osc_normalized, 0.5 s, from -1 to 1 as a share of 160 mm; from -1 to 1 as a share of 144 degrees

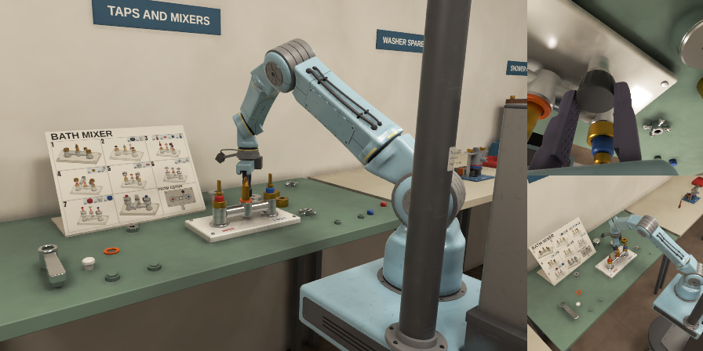R 647 33 95, 0 0 -100, 74 -68 0, 32. Base. Camera -388 697 397, 80 -56 -21, -57 -82 1

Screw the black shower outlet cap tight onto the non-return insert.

[-0.084, -0.025, -0.001, 0.003, 0.001, -0.357, 1.00, 0.000, 0.000, 0.000]
